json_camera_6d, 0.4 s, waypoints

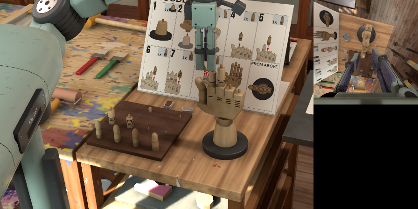R 117 -107 1211, 7 85 53, -22 53 -82, 34. Base. Camera 799, -6 -85 -53
{"arm": {"position": [0.117, -0.107, 1.211], "rotation": [0.973, 0.063, -0.222, -0.221, 0.529, -0.819], "gripper": 0.034}, "base": [0.000, 0.000, 0.000]}

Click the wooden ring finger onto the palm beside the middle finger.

{"arm": {"position": [-0.015, -0.052, 1.298], "rotation": [0.973, 0.066, -0.220, -0.221, 0.527, -0.821], "gripper": 0.034}, "base": [0.000, 0.000, 0.000]}
